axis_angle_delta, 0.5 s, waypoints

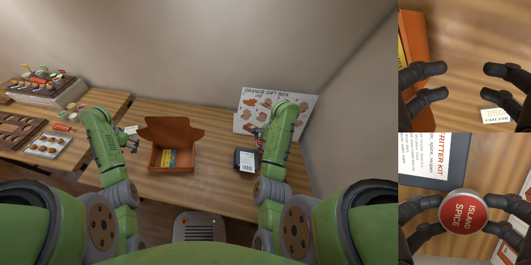R 471 -334 988, 1 -1 -100, 100 0 1, 45, tips 18 -31 133, 18 29 130, -18 27 130, -18 -28 130. L 438 369 989, 0 -6 -100, 0 100 -6, 40, tips 18 28 130, 18 -27 130, -18 -28 131, -18 28 131. Base. Head 0 54. Camera 106 0 1612, 58 0 -81, 0 -100 0

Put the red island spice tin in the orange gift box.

right position: -10.0 12.7 -0.2; rotation: 0.74 0.66 0.08 0.6; gripper: 3.0; thumb: 0.0 0.4 -0.1; index: 0.0 -0.8 -0.3; middle: 0.0 -0.6 -0.2; ring: 0.0 0.9 -0.3
left position: 0.0 0.0 0.0; rotation: -0.02 -0.77 0.64 0.2; gripper: 4.0; index: 0.0 0.0 0.0; middle: 0.0 0.0 0.0; ring: 0.0 0.0 0.0
base: 0.0 0.1 0.0
